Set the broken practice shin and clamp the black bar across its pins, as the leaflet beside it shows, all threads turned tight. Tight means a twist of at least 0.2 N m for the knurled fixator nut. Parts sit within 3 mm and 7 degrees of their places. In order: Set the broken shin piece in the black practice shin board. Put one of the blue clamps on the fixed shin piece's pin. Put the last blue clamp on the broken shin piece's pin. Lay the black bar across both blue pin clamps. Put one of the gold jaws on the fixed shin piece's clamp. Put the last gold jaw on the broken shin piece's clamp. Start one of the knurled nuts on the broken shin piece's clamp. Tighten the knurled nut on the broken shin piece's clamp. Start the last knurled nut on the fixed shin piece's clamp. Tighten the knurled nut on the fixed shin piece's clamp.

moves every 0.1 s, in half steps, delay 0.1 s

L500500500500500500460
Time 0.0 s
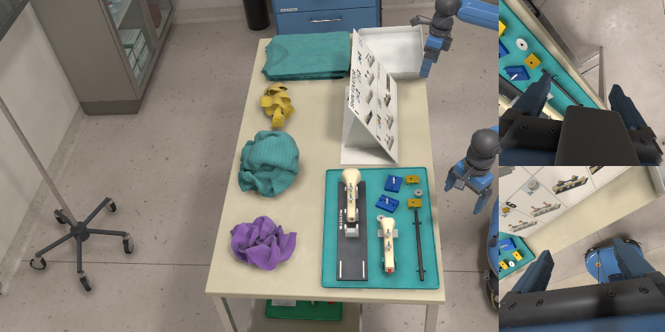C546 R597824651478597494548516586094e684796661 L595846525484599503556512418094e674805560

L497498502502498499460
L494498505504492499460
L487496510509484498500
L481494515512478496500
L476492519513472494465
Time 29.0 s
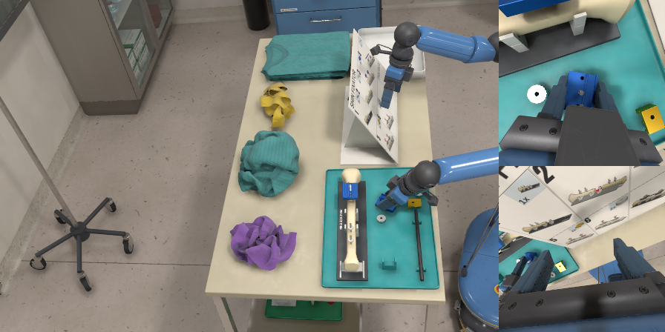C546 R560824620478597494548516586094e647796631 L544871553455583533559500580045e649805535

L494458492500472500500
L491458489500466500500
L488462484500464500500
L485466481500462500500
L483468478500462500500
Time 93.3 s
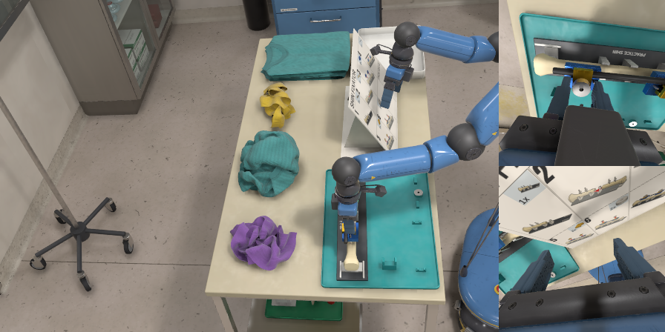C546 R560824620478597494548516586094e647796631 L514846514500600500511500599035e593787526

L500500500500400500500
L500500500500438500500
hold
L500498500500498500500
hold
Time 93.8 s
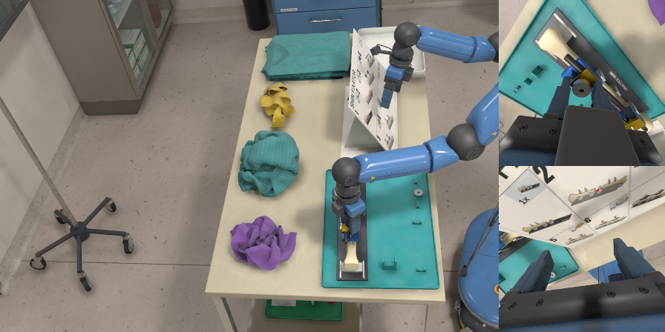C546 R560824620478597494548516586094e647796631 L514846514500600500455500589035e593787526

L501498502500500500464
hold
L502500499
hold
L500500500
hold
L500500500500508500500
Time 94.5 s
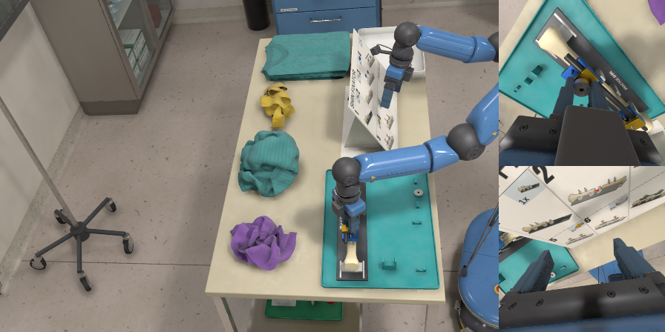C546 R561824620478597494548516586094e647796631 L514846514500600500455500589026e593787526

L500500500500542500500
L500500500500580500500
L500500500500598500500
L500500500500602500500
L500500500500602500500
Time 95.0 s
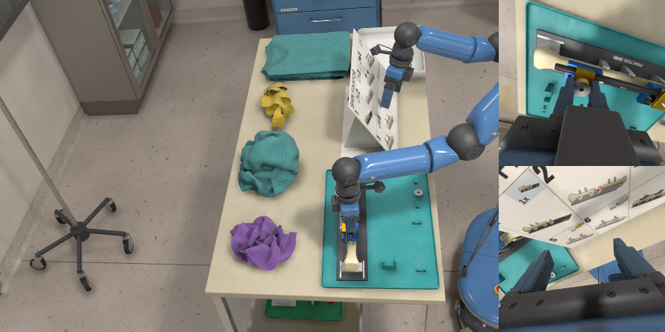C546 R561824620478597494548516586094e647796631 L514846514500600500513500599026e593787526

L500500500500600500500
L500500500500600500500
L500500500500602500500
L501500502500602500500
L501500502500600500500
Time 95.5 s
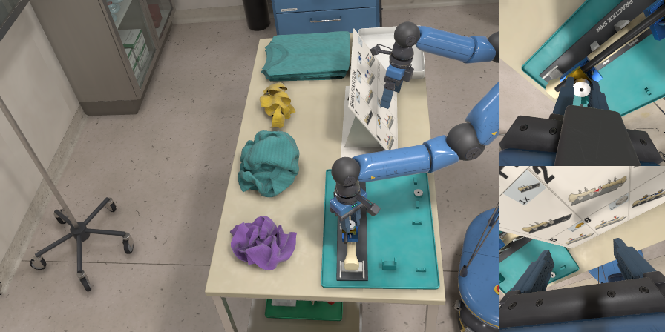C546 R561824620478597494548516586094e647796631 L514846514500600500589500546026e592787526

L501500502500600500500
L501500502500602500500
L500500500500602500500
L500500500500602500500
L502500499500602500500
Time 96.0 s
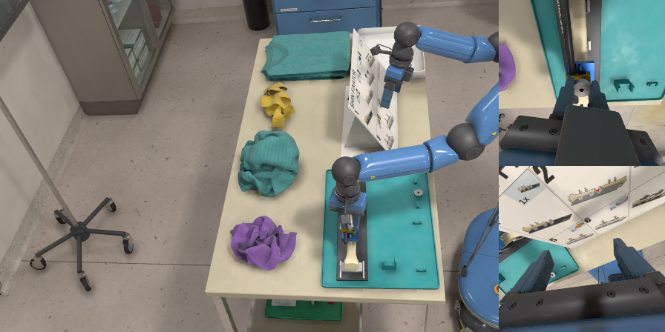C546 R561824620478597494548516586094e647796631 L514846514500600500589500454026e593787526

L502500499500596500500
L500500500500562500500
hold
hold
L500500500500502500500
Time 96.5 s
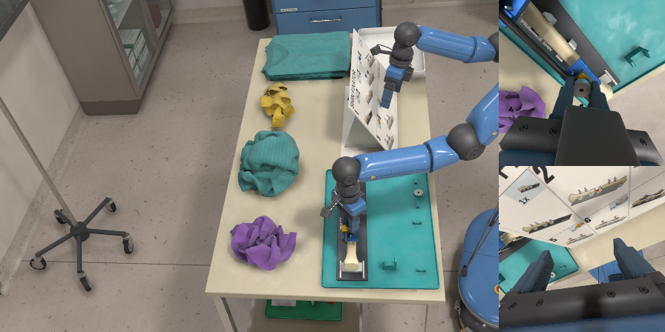C546 R561824620478597494548516586094e647796631 L514846514500600499552500414026e593787526

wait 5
L502502499
hold
hold
L500502500502500499513
hold
hold
hold
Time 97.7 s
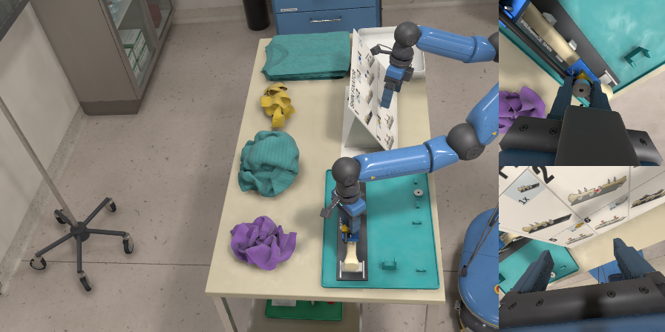C546 R561824620478597494548516586094e647796631 L514846514500600500552500414037e592787526

hold
hold
L503494500
L504486502
L516482510500494500500
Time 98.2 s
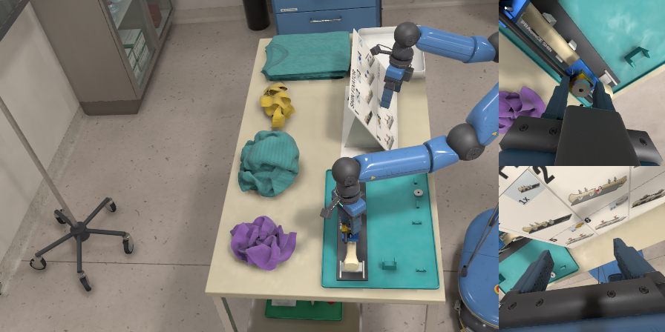C546 R560824620478597494548516586094e647796631 L514846514500600500552500414039e593787526

L533478525500484500500
L552484540500476500500
L567498552500470500500
L576512557500466500500
L579522558500466500500
